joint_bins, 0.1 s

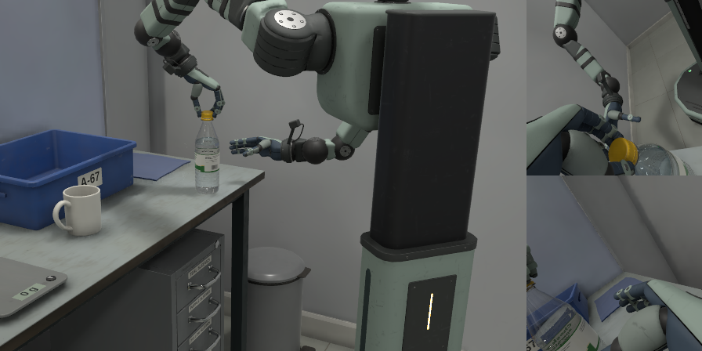R joints 71 0 30 66 -55 23 1, 510 149 117, -3 99 -11, 100 3 0, 81, tips 13 -10 103, 18 89 104, 3 90 105, -11 90 102. L joints 120 15 -19 74 -68 -48 -73, 496 241 222, -2 0 -100, 21 98 -1, 23, tips 9 -21 104, 16 -57 105, 3 -57 106, -10 -49 102. Torso joints 764. Camera -1023 677 576, 89 -35 -31, -36 -93 2

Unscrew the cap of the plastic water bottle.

128 128 128 128 128 128 128 255 128 128 128 128 128 128 128 128 128 128 128 128 126 128 129 127 129 129 128 26 128 128 128 128 128 128 128 128 128 128 128 128 128
